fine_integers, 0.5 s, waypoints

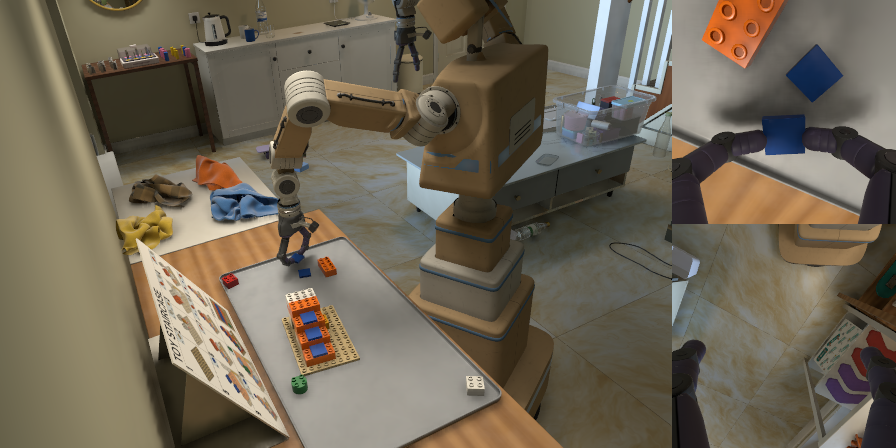R 349 -213 352, 0 0 -100, 0 100 0, 126, tips 0 -74 146, 0 74 147. L 309 481 23, 0 0 -100, -5 100 0, 26, tips 0 22 130, 0 -21 129. Base. Camera -530 1361 814, 54 -68 -50, -81 -58 -8
34915,-21290,35190,0,-31399,1,12610,0,-7441,14611,0,7366,14673,30909,48133,2274,-836,31395,-60,2552,0,2155,12965,0,-2057,12931,0,0,0

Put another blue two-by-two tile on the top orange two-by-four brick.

34862,-21275,35201,-5,-31400,13,12610,0,-7436,14613,0,7360,14675,22409,56636,8149,3360,31233,9,1029,0,461,12047,0,321,11609,19,-10,-1
